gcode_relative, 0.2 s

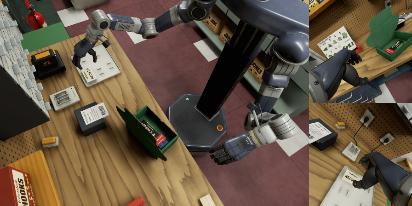R 572 -456 1022, 2 0 -100, 98 -19 2, 61, tips 15 9 125, 23 85 126, 7 85 125, -10 40 66, -22 39 60. L 448 268 1083, 13 -21 -97, -95 26 -18, 60, tips 15 -9 124, 21 -84 125, 4 -84 125, -13 -85 121, -28 -87 109. Base. Camera 827 245 1899, -35 -32 -88, -73 68 5

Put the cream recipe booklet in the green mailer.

T1 G91 G1 X3.7 Y-22.3 Z-26.7 A-0.1 B0.0 C-0.8 S60.6
